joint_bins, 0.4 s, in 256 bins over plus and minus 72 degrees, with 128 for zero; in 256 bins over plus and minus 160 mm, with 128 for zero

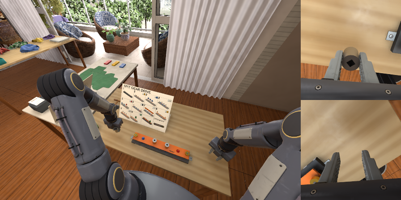R joints -15 37 -26 116 -9 27 37, 402 -238 900, 0 0 -100, -57 -82 0, 37. L joints 26 30 -9 114 -26 28 -7, 358 399 883, 0 0 -100, 6 -100 0, 27. Torso joints 580. Base. Camera 49 29 1596, 66 25 -71, 35 -94 0

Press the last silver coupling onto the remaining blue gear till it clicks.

128 128 128 128 128 128 128 85 96 131 122 138 124 124 160 0 128 128 128 128
